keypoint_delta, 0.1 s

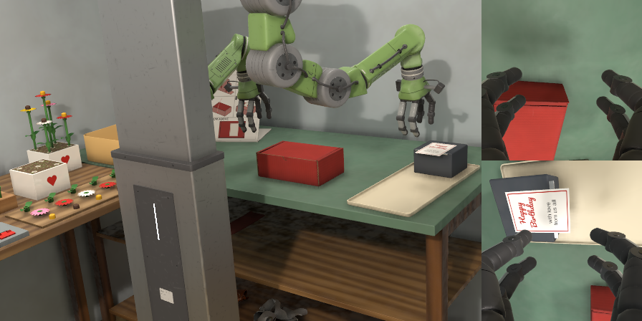R 468 466 1740, 13 98 15, -69 20 -70, 65, tips 18 -41 147, 18 40 147, -18 40 147, -18 -41 147. L 10 478 2015, 12 98 12, 50 -17 85, 90, tips 18 53 147, 18 -53 147, -18 -53 147, -18 53 147. Base. Camera 629, -3 29 96, 100 9 0

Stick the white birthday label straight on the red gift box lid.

R535499495504498506502502497t500500500i500500500m500500500r500500500 L500500500496501498501499505t500500500i500500500m500500500r500500500 B500500500
